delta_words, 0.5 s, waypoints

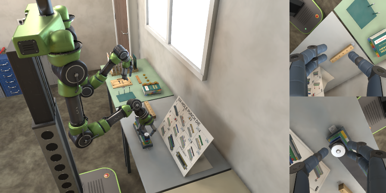R -12 1003 1019, 0 100 0, -98 0 18, 38, tips 0 -28 146, 12 27 147, -12 27 147. L -144 812 1422, -1 100 0, 46 0 89, 44, tips 0 31 145, 12 -30 147, -12 -30 146. Base. Camera 1935, -1 57 82, 100 2 0

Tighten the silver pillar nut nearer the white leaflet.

R down 1 away 2 tipaway 0 close 19t500511500i500491500m500491500 L near 1 tipaway 0t500501500i500500500m500500500 B500500500
